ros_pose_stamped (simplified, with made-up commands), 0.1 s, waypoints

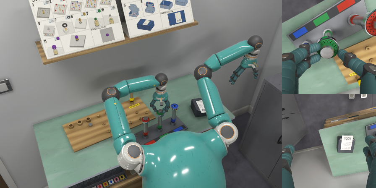R 341 -490 405, 0 0 -100, 0 100 0, 126, tips 0 -75 146, 12 74 147, -12 74 147. L 429 -33 198, 0 -1 -100, 28 96 -1, 31, tips 0 25 146, 12 -24 147, -12 -23 146. Base. Camera -671 374 1376, 72 -19 -67, -26 -96 -1
right_pose: {position: {x: 0.3411, y: -0.4905, z: 0.4053}, orientation: {x: 0.000, y: 1.000, z: -0.001, w: 0.002}}
right_gripper: {position: 0.1261}
right_thumb: {thumb_x: 0.0000, thumb_y: -0.0749, thumb_z: 0.1456}
right_index: {index_x: 0.0115, index_y: 0.0736, index_z: 0.1467}
right_middle: {middle_x: -0.0115, middle_y: 0.0736, middle_z: 0.1467}
left_pose: {position: {x: 0.4293, y: -0.0330, z: 0.1984}, orientation: {x: 0.142, y: 0.990, z: -0.004, w: 0.001}}
left_gripper: {position: 0.0310}
left_thumb: {thumb_x: 0.0000, thumb_y: 0.0246, thumb_z: 0.1456}
left_index: {index_x: 0.0115, index_y: -0.0235, index_z: 0.1466}
left_middle: {middle_x: -0.0115, middle_y: -0.0235, middle_z: 0.1465}
base: {forward: 0.0000, left: 0.0000, turn_left: 0.000}

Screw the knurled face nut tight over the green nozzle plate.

right_pose: {position: {x: 0.3417, y: -0.4905, z: 0.4048}, orientation: {x: 0.000, y: 1.000, z: 0.000, w: 0.000}}
left_pose: {position: {x: 0.4289, y: -0.0328, z: 0.1980}, orientation: {x: 0.090, y: 0.996, z: -0.004, w: 0.001}}
left_gripper: {position: 0.0291}
left_thumb: {thumb_x: 0.0000, thumb_y: 0.0222, thumb_z: 0.1456}
left_index: {index_x: 0.0115, index_y: -0.0216, index_z: 0.1466}
left_middle: {middle_x: -0.0115, middle_y: -0.0215, middle_z: 0.1464}
base: {forward: 0.0000, left: -0.0002, turn_left: 0.000}
